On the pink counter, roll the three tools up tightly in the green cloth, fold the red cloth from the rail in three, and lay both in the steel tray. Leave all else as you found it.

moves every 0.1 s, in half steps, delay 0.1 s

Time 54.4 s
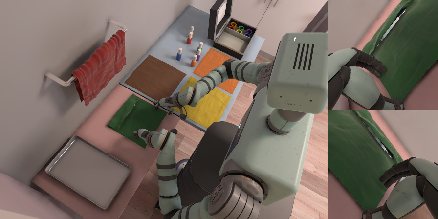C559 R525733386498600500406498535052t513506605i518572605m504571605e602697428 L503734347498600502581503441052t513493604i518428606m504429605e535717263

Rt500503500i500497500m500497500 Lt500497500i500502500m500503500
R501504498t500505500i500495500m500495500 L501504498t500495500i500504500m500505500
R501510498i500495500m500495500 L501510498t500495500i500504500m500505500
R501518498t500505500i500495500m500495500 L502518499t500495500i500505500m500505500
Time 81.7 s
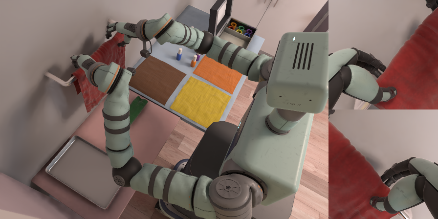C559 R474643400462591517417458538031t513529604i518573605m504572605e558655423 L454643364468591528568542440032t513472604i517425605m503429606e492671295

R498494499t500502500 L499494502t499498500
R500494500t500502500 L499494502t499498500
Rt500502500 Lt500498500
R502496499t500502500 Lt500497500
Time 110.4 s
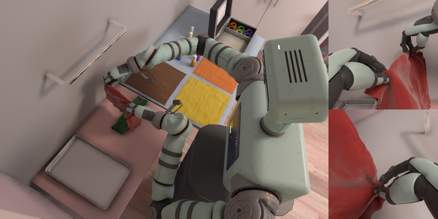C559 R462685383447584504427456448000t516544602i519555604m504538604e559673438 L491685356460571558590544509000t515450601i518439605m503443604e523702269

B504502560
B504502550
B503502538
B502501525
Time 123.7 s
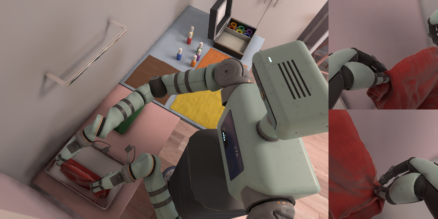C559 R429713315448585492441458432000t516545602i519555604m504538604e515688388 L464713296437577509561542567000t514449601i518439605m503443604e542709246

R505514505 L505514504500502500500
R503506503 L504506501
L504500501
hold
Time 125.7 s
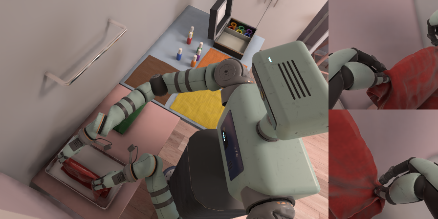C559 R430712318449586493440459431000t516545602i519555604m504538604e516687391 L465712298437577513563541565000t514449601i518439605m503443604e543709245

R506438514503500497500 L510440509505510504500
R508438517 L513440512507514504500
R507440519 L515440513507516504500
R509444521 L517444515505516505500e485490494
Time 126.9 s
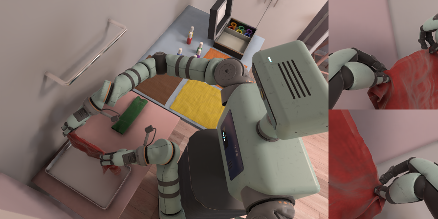C559 R437686333450586495440461430000t517546601i519556604m504535602e516675409 L474686312438572532574539555000t515449601i518438605m503443604e538707254

R514498525 L518498524
R509500519 L514498516
R507498512 L512498510
Le496498501
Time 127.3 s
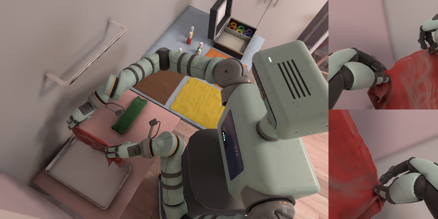C559 R441686339450586495440461430000t517546601i519556604m504535602e520674414 L477686319438572532573540555000t515449601i518438605m503443604e539707259

L504498499
hold
hold
hold
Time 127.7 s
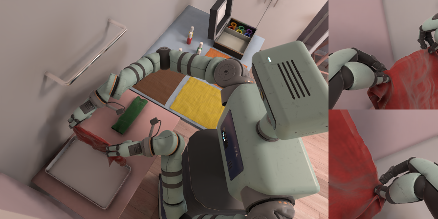C559 R441686340450587495440461430000t517546601i519556604m504535602e520674415 L478686320438572532574539555000t515449601i518438605m503443604e539707260

hold
hold
hold
hold
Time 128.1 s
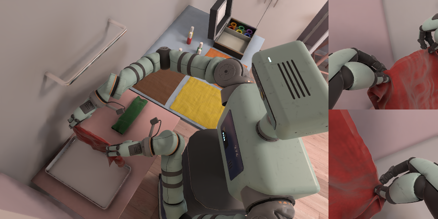C559 R441686340450586495440461430000t517546601i519556604m504535602e520674415 L478686320438572532574539555000t515449601i518438605m503443604e539707260

hold
hold
hold
hold
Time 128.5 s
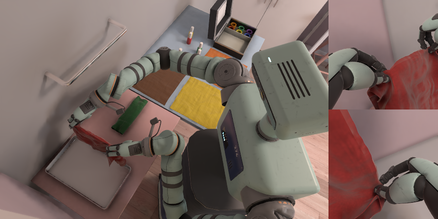C559 R441686340450587495440461430000t517546601i519556604m504535602e520674415 L478686320438572532574539555000t515449601i518438605m503443604e539707260

hold
hold
hold
hold
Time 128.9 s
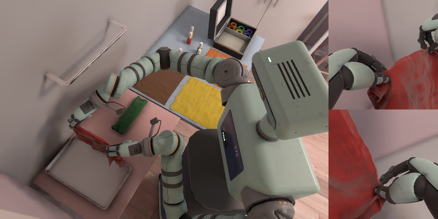C559 R441686340450587495440461430000t517546601i519556604m504535602e520674415 L478686320438572532574539555000t515449601i518438605m503443604e539707260

hold
hold
hold
R499502496 L502500494
R496504493 L499502489
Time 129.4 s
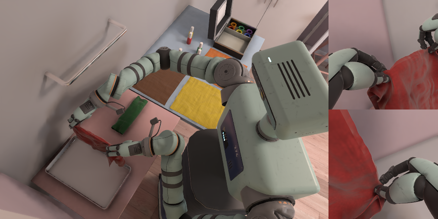C559 R441686340450586495440461430000t517546601i519556604m504535602e520674415 L478686320438572532574539555000t515449601i518438605m503443604e539707260

R494508486 L497508482
R491512481 L493512479
R489516480 L492516477
R489518480 L492518477
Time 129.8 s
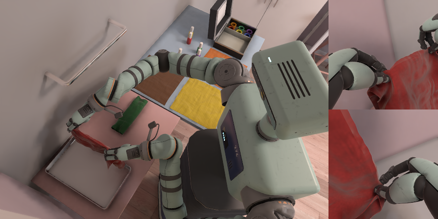C559 R439688337450587495440461430000t517546601i519556604m504535602e519676413 L476688317438572532574539555000t515449601i518438605m503443604e539707256

R490520483 L493518479
R490520483 L495520482
R488522482 L493522479500498500500e500498471
R489522478 L492524477501496498500e501498473
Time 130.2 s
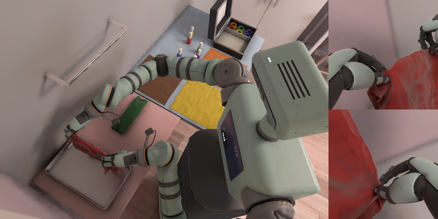C559 R437693333450587495440461430000t517546601i519556604m504535602e518678409 L474693313438572532573540555000t515449601i518438605m503443604e539708251

R488524476 L490524475499494498500
R485524473 L489524472498492499500
R483526470 L488526470496490499500
R482528468 L486528469497488497500
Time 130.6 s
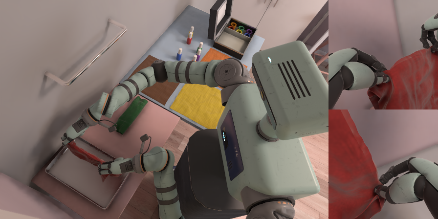C559 R434699328450587495440461430000t517546601i519556604m504535602e516681403 L471699307437573528571539558000t515449601i518438605m503443604e540708246

R482532468499502502500 L484530467495486496500
R482536468 L484534467492484498500e503500490
R484540469497500503500 L486538467492486498500
R483542470 L486542469494486498500
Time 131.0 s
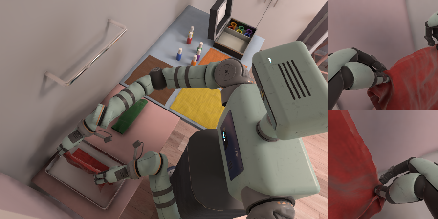C559 R430706321450586494440460431000t517546601i519556604m504535602e515684395 L467706301437575519566540563000t515449601i518438605m503443604e541708244

R487542473 L489542472494488498500
R487540478499500502500 L490538476494490498500
R490532485 L495530482496492499500
R494520490498502501500 L497520487498494499500
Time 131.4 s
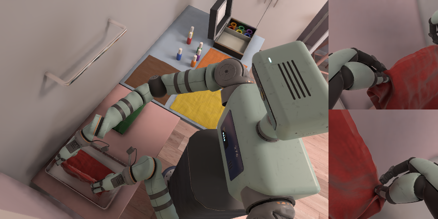C559 R427715315449586493441459431000t517546601i519556604m504535602e515687388 L464715295437577511562542566000t515449601i518438605m503443604e543709243

R499508496 L502510492
L503502497
hold
hold
hold
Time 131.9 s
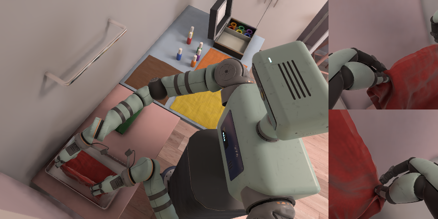C559 R427717314448585492440458432000t517546601i519556604m504534602e515688385 L463717294437577509561542567000t515449601i518438605m503443604e543709243

R502504507502500501500 L507502504e496498501
R508508515502500499500 L513506512502500499500
R514514525503500497500 L519514522503502497500
R518518534505500495500 L522518531505502497500
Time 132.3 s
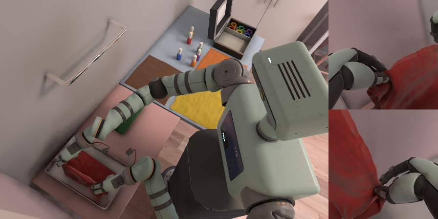C559 R428718316449586493440459431000t517546601i519556604m504534602e516689387 L465719296438578511562540567000t515449601i518438605m503443604e543709243

R520524539507500496500 L523524536505502495500
R522528539505502495500 L523528536506504493500
R521532537506502493500 L524530534505506495500
R519534534508500494500 L524532532505508495500e503502505
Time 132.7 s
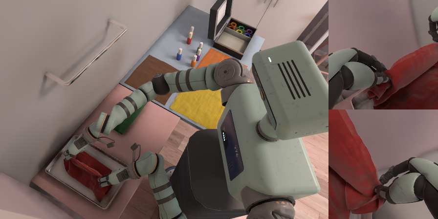C559 R432724324452588497439464430000t517546601i519556604m504534602e519690393 L469724304441579515565535567000t515449601i518438605m503443604e546711248

R517534530508500494500 L522534527506508493500
R514534525508500494500 L517534521507508491500
R511532522508500494500 L514532516507506491500
R510528517508500494500 L513530514508504494500
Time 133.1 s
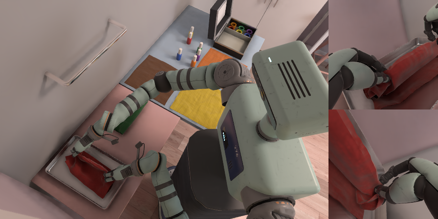C559 R435732330456590502438471427000t517546601i519556604m504534602e521691397 L472732310446581522571529564000t515449601i518438605m503443604e547712249

R507522510505502495500 L510522509505504495500
R504514507503502497500 L507514504503502497500
hold
hold
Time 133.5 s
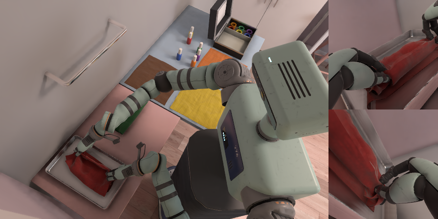C559 R437736333459591505436475427000t517546601i519556604m504534602e522692398 L474736312449582526573525564000t515449601i518438605m503443604e547713250

R500500500
L502498499500500500500
Rm500497498 Lt502485491
R502498501t498506496i499491498m500504501 L504498499t500495497i499510498m500503499
R503498503t496487502i499499500m499514502 L504498499500500500500t498517503i499505499m500499500
Rt495474503i499504501m499524503 L504498499t498528504i499502500m500496501
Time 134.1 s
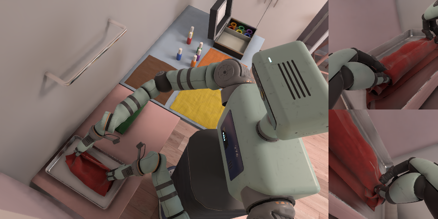C559 R437736333459591505436475427000t518545601i519556604m504536602e522692398 L474737312450582526573524564000t515450601i518439605m503443604e548713250

Rt495472503i499506501m499522502 Lt499528502i500500501
Rt496477502m500518501 L504498499t499524501i500498501
R502496499t499490500i500502500m500507500 L504496501t499512500
R504496501t500497500
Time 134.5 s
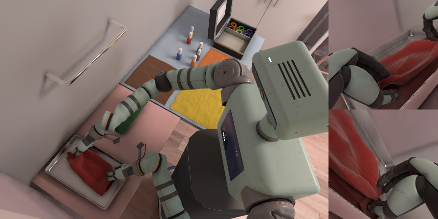C559 R437736333459591505436475427027t513520604i518560605m503559605e522692398 L474737312450582526573524564024t513477604i518440606m503440605e548713250

Rm500499500 L502496501
R504494501t500501500 L503496503
R503492503 L503492503
R505484504 L505484504
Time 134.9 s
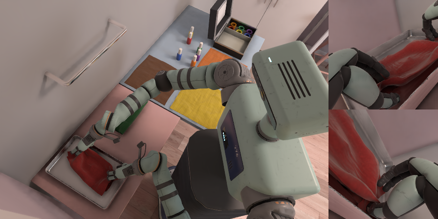C559 R437736334459591505436475427031t513517604i518560605m503561605e522692399 L474736313450582526573524564030t512482604i518440606m503439605e548713250

R507476504 L505476504499500502500e493496502
R506468508 L507470506
R506466508499500502500 L506466508
R507472506 L505472505499500502500
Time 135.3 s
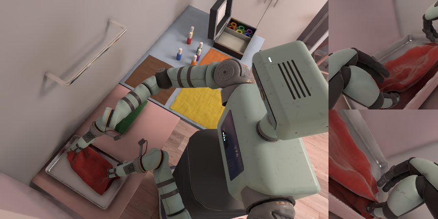C559 R438731335459591505436475427030t513518604i518560605m503561605e522690401 L475731314449582526573525564030t512482604i518440606m503439605e547713251

R505480504 L503480503
hold
hold
hold
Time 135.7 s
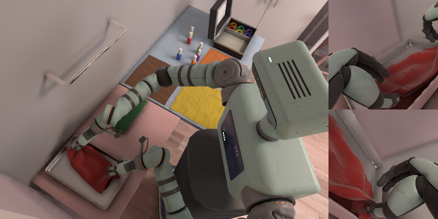C559 R438728336458591505436475427030t513518604i518560605m503561605e522689403 L475728315449582526573526563030t512482604i518440606m503439605e548713253

R502496499 L502496499
R501496498498500499500t500494500i500507500m500506500
R499498496499500498500t500488500i500512500m500512500
R496500491502498494500t500484500i500517500m500516500
R494500486502498492500t500485500i500515500m500515500
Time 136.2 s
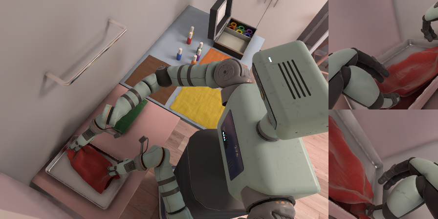C559 R438728335460591504436475427045t513511604i518569605m503569605e522689403 L475728315449582526573526563030t512482604i518440606m503439605e548713253

R492502483501498490500i500509500
R493502481501500488500
R493502481501500488500
R491502481501498488500
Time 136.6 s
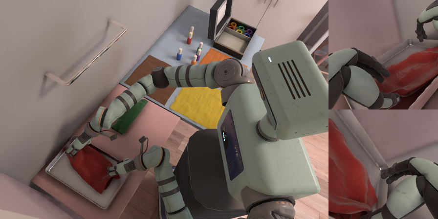C559 R436729332467594505435481426069t513498604i518580605m503581605e518686399 L475728315449582526573526563030t512482604i518440606m503439605e548713253

R490502483501498488500
R492500483501498488500
R494500486503500488500
R493502488504500487500
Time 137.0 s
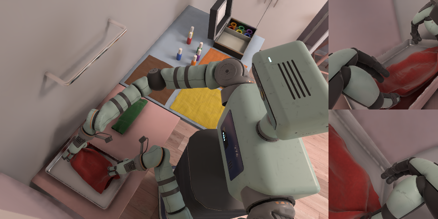C559 R434731328476597506435488425070t513498604i518580605m503581605e514683393 L475728315449582526573526563030t512482604i518440606m503439605e548713253

R495502488502500486500
R496500493502500486500
R496500493502500484500
R496500493502500484500
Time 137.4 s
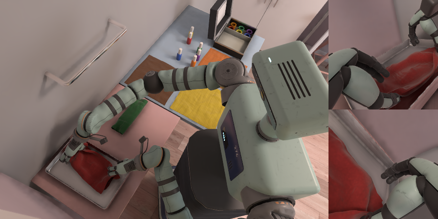C559 R433732327487599508434497425070t513498604i518580605m503581605e510680387 L475728315449582526573526563030t512482604i518440606m503439605e548713253

R498498493504500487500
R500496494503500488500
R502490494500500492500
R505482497502500494500
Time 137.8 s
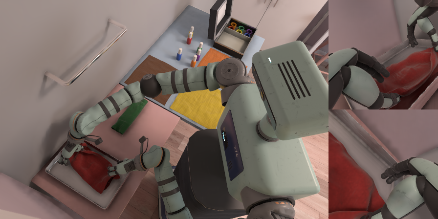C559 R432732325497600510434506425070t513498604i518580605m503581605e507677380 L475728315449582526573526563030t512482604i518440606m503439605e548713253

R506474500
R510472503
R510476503e496488513
R506480502
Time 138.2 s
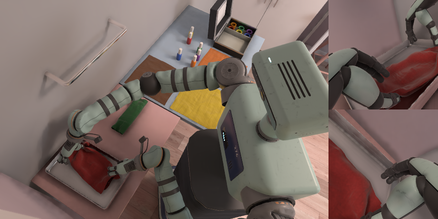C559 R433728325499599510434507425070t513498604i518580605m503581605e507675381 L475728315449582526573526563030t512482604i518440606m503439605e548713253

R504486499
hold
hold
hold
R501498502499500502500t500507500i500495500m500494500
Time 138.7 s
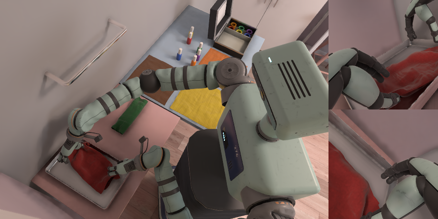C559 R434726325499599510434507425070t513498604i518580605m503581605e506673383 L475728315449582526573526563030t512482604i518440606m503439605e548713253

R498500506500500506500t500512500i500489500m500488500
R495502509501498511500t500513500i500489500m500488500
R493506510503498513500t500511500i500489500m500489500
R490506512504498516500t500504500i500499500m500499500
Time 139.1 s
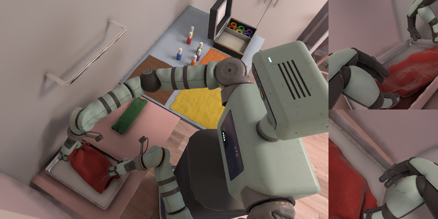C559 R432727327493599511434504425048t513509604i518570606m503570605e507674384 L475728315449582526573526563030t512482604i518440606m503439605e548713253

R489506511503498518500t501512498i500493499m500496499
R491508510502498515500t500502500i500497500m500497500
R493510510503498513500t500506499i500493499
R496512507502500509500t499497501i500500501m500499501
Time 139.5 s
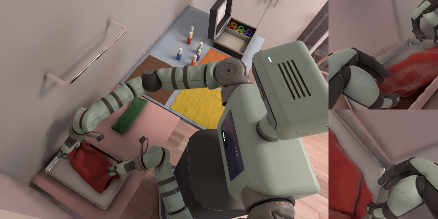C559 R429729329482598513435498424035t513517604i518564605m503565605e508676386 L475728315449582526573526563030t512482604i518440606m503439605e548713253

R496516505i500501500
R497520503
R499520502
R502518501
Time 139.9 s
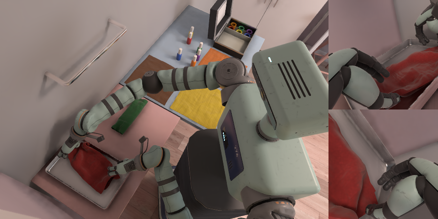C559 R428734331480597513435497424037t512515605i518564605m503565606e509678386 L475728315449582526573526563030t512482604i518440606m503439605e548713253

R502516501
R502512501
R502508499
R502502499
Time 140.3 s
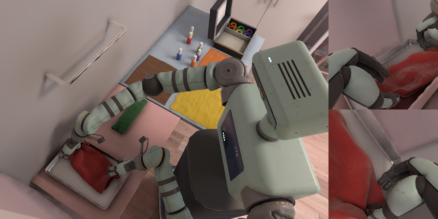C559 R428738331480597513435497424037t512515605i518564605m503565606e510679384 L475728315449582526573526563030t512482604i518440606m503439605e548713253

hold
Rt501500500
hold
Rt501503500i500497500m500497500
R502498499t500505500i500495500m500494500
R501498496
Rt500505500i500495500m500494500
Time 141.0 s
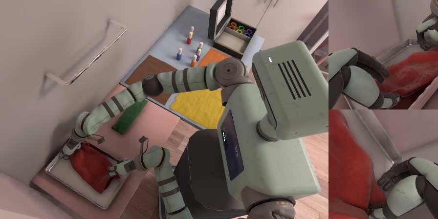C559 R427738331480597513435497424033t512516605i518562605m503562606e510680383 L475728315449582526573526563030t512482604i518440606m503439605e548713253

R501498496t501505500i500495500m500494500
R501498496i500495500m500494500
R501498496t501505500i500495500m500494500
R501498498t501505500i500495500m500494500
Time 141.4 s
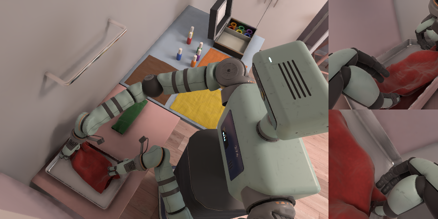C559 R427738330480597513435497424021t512521605i518556605m504555606e509680382 L475728315449582526573526563030t512482604i518440606m503439605e548713253

R501498498t501505500i500495500m500494500
R501498496t501505500i500495500m500494500
R501498496t501505500i500495500m500494500
R501498496t500505500i500495500m500494499
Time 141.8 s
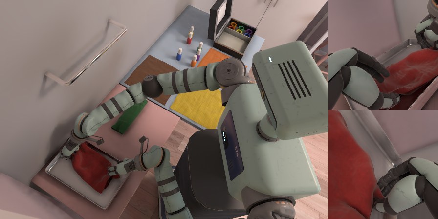C559 R427738330480597513435497424010t512526605i518550605m503548606e509679382 L475728315449582526573526563030t512482604i518440606m503439605e548713253

R501498496t500506500i500494500m500493499
Rt500507499i500494499m500493499
Rt501503499i500493499
R502500499i500493498
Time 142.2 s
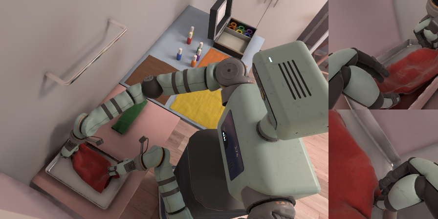C559 R426738329480597513435497424004t512528606i518546606m503543607e509679381 L475728315448582526573526563030t512482604i518440606m503439605e548713253

Rm500498498
Rt501509498i499496499m501496498
Rt502516495i498494497m501495497
Rt502521493i498490495m501493496
